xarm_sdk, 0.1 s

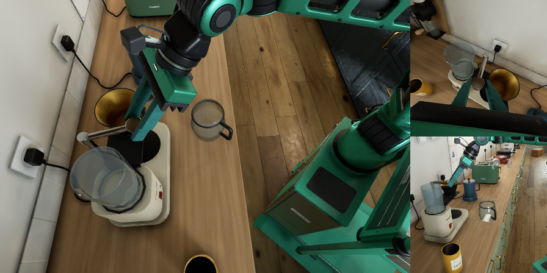R 714 480 286, 25 57 -79, 91 -41 0, 40. Camera 446 554 697, 31 -33 -89, -75 -66 -2
arm.set_servo_cartesian([714.1, 480.3, 285.5, -179.7, -38.2, 65.9])
arm.set_gripper_position(267)

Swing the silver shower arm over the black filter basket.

arm.set_servo_cartesian([740.3, 468.3, 284.9, -180.0, -38.4, 70.1])
